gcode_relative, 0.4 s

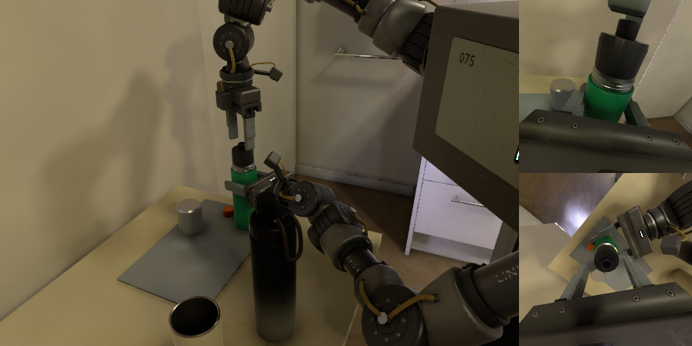R 462 -308 237, 0 2 -100, -37 93 1, 64. L 470 -317 128, 60 -79 -13, -80 -61 -1, 60. Base. Camera 541 475 580, -13 -87 -48, -98 17 -4

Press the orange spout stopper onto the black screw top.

T1 G91 G1 X13.4 Y-55.7 Z4.4 A7.5 B-1.2 C23.6 S61.0
T2 G91 G1 X0.0 Y0.0 Z0.0 A0.0 B0.0 C0.0 S49.6
